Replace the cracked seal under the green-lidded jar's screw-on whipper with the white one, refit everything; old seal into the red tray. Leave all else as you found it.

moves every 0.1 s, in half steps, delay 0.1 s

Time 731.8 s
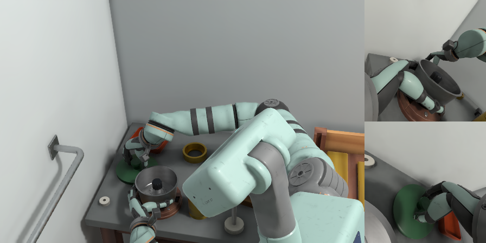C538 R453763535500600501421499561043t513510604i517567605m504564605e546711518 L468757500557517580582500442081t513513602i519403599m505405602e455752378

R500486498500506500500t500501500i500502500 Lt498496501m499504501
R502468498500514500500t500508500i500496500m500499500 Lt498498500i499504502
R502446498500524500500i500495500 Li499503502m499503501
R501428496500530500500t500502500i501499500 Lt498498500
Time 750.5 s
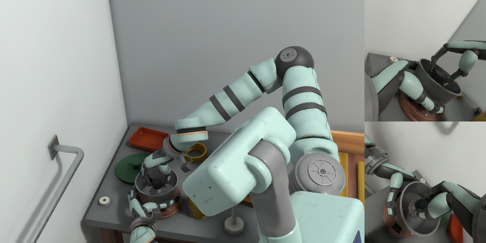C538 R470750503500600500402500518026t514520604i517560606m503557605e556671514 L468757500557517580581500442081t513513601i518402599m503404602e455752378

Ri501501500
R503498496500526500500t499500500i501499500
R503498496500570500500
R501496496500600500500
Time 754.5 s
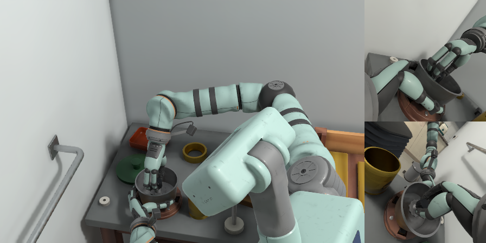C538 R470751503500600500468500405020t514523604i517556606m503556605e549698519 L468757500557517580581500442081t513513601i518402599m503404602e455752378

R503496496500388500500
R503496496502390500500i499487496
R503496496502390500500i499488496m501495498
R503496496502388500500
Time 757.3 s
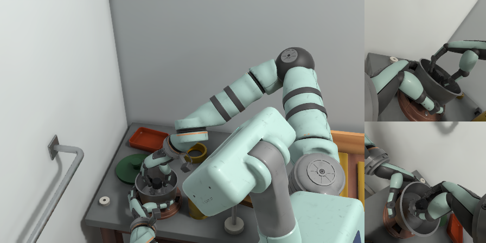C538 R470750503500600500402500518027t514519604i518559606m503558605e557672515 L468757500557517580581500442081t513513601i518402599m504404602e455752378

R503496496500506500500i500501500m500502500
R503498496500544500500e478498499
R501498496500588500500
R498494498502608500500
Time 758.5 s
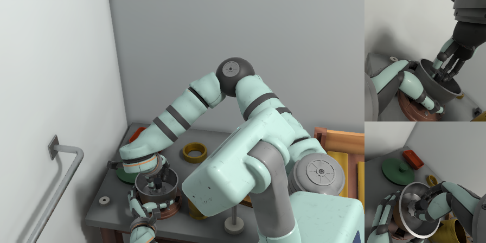C538 R470750503500600499559501581030t513518604i518560606m503560605e519673504 L468757500557517580581500442081t513513601i518402599m504404602e455752378

R503498496500610500500
R500496498502610500500
R500496498500608500500
R503498496500608500500
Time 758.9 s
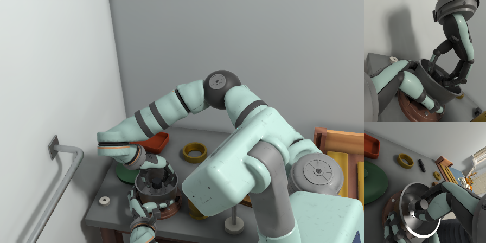C538 R469750503500600500598500520030t513518604i518560606m503560605e514678503 L468757500557517580581500442081t513513602i518402599m503404602e455752378

R504498499500608500500
R502498498500608500500
R502498498500608500500
R504498499500610500500
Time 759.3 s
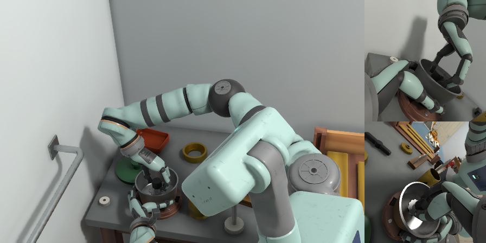C538 R469750503500600500581500441030t513518604i518560606m503560605e517687507 L468757500557517580581500442081t513513602i518402599m504404602e455752378

R504496499500610502500
R502496498500610502500
R502496498500610500500
R503496496500610500500
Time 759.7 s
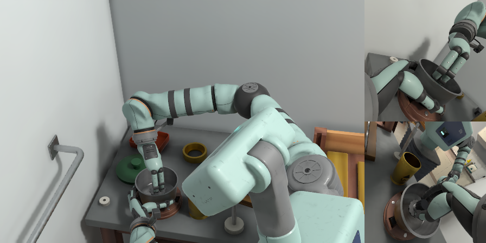C538 R470750503501600500500500400030t513518604i518560606m503560605e538697517 L468757500557517580581500442081t513513602i518402599m504404602e455752378

R501496496502610502500
R501496496502610502500
R501496496499606504500t499502501i499496500m500497500
R501496494499582504500t499504501i499493500m500495500
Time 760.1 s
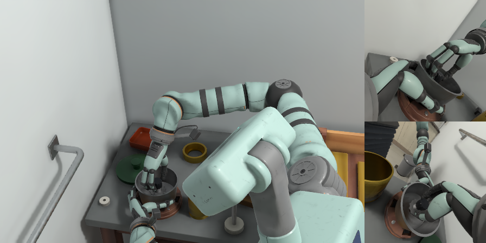C538 R470750504501600500426501432029t513518604i518560606m503560605e557697519 L468757500557517580581500442081t513513602i518402599m503404602e455752378

R501496494499554504500t499504500m500495500 Lt501498500
R501496496500528502500t500506500i500499499m500495500
R500496498t500506500i500501499m500500499
Rt501504499i500493499m500498499
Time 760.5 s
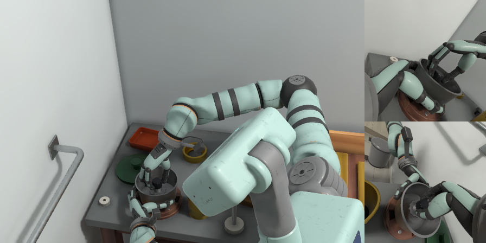C538 R470750503500600499411500454022t512522605i518557606m503556606e561695519 L468757500557517580581500442081t513513601i518402599m503404602e455752378

Rt501510497i499488497m500495498 Lt500499501
R501496496502492500500t502516495i499484496m501493498
R500498498502452500500t502517494
R502498500502412500500 Lt500498500
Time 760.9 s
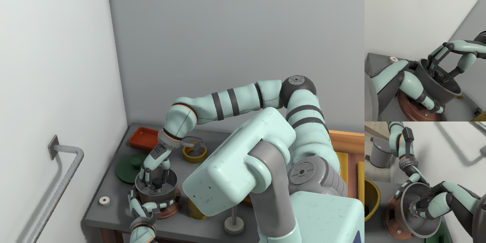C538 R470750503500600500419500441020t514523605i518555606m504555605e559696519 L468757500557517580581500442081t513513602i518401599m503404602e455752378

R502496498500392500500
R501496496500388500500t499516495i499485495m500494498
R501496496500388500500
R501496496502388500500
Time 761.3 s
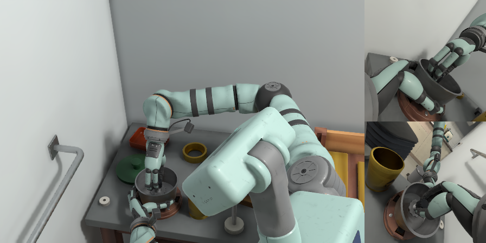C538 R470750503500600500478500402019t514523604i518555606m503555605e547699518 L468757500557517580581500442081t513513601i518401599m503404602e455752378

R501496496502388500500
R501496496502388498500
R501496496502388498500
R501496496502388500500
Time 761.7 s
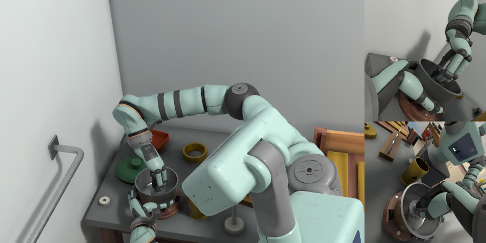C538 R470750503500600499566500425019t514523604i518555606m503555605e523692511 L468757500557517580582500442081t513513601i518402599m503404602e455752378

R501496496502388500500
R501496494502388500500
R503496494502388500500
R503496496502388498500
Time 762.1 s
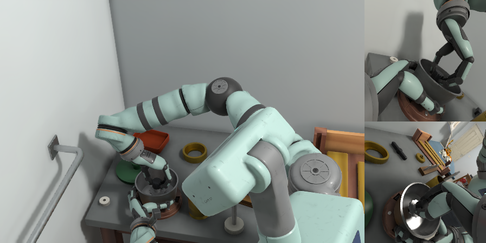C538 R470750503499600499600501498019t514522604i518555606m503554605e515682504 L468757500557517580581500442081t513513601i518402599m503404602e455752378

R503496496502388498500
R503496496502388500500t498517495i500487496m500496499
R503496496502388500500
R504496497502388500500
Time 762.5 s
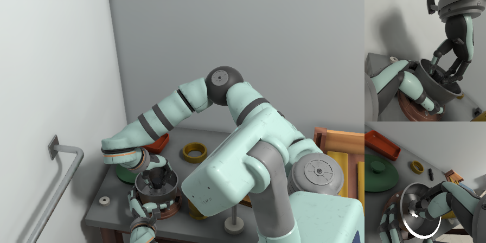C538 R469750503500600500568500573019t514522604i519554606m503554605e517673503 L468757500557517580581500442081t513513601i518402599m503404602e455752378

R504496497500388500500
R504496497500388500500
R504496497500388500500
R504496497500388500500t497517494m501496498
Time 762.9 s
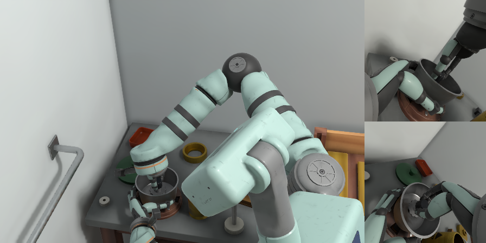C538 R469750503501600500502500600019t514522604i519554606m503554605e526669506 L468757500557517580581500442081t513513601i518402599m504404602e455752378

R504496497498388500500
R504498497498388500500
R504498497500388502500
R504496499500392502500t499513496i499490497m500496498 Lm499502501
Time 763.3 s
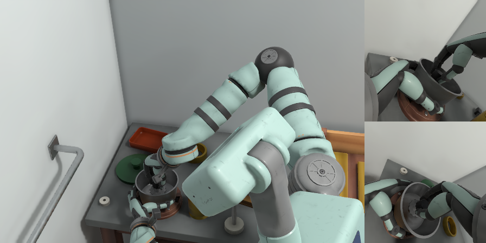C538 R469750503501600500427501568019t513523604i519554606m504555605e545670513 L468757500557517580581500442081t513513601i518402599m504404602e455752378

R504496499498416502500t500504499i499497499m500499499
R504496499498444502500t500499500i500501500m500501500
R502496498500470502500t500499500i500501500
Rt499498500i500501500m500502500
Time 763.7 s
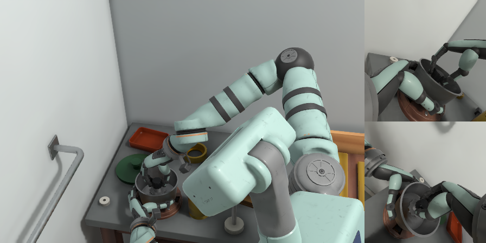C538 R470750503500600501402500519023t514521604i519557606m504556605e557672515 L468757500557517580581500442081t513513601i518402599m503404602e455752378

R503496496500498500500t499498500i500501500m500503500 Lm500502500
Rt499496500i500503499m500504500
Rt499497500
R501498496500506500500
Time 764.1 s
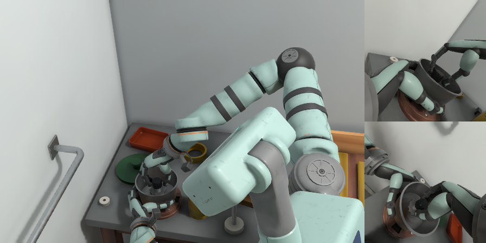C538 R470750503500600501402500518029t513518604i519560605m504560605e557672515 L468757500557517580581500442081t513513601i518402599m503404602e455752378

R503498496500546498500i499502500
R503496496500588500500i499501500e450494496
R499494496500608502500
R499494496502612502500
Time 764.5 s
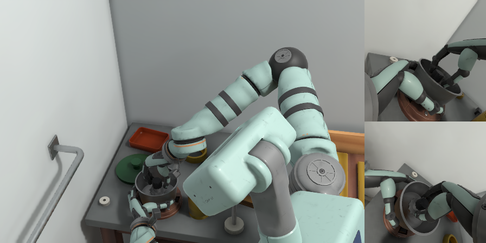C538 R470750503500600499425501566031t513517604i518561605m504561605e549671514 L468757500557517580581500442081t513513601i518402599m503404602e455752378

R501496496502612500500
R500496498502612498500
R500496498502612498500t500501500
R501496496502612500500
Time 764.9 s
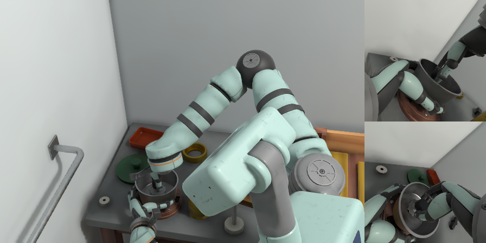C538 R470750503500600499489501599031t513517604i518561605m504561605e534670510 L468757500557517580581500442081t513513601i518402599m503404602e455752378

R501496496500610500500
R503496496500610498500
R501496496500610498500
R501498496500610500500
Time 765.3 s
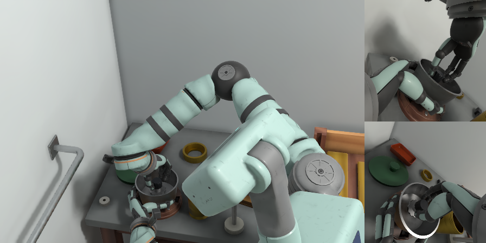C538 R470750503500600499574500567030t513518604i518561605m504561605e517674503 L468757500557517580581500442081t513513601i518402599m503404602e455752378

R501498496500610500500
R502496498500608500500
R502496498500608500500
R502498498500608500500
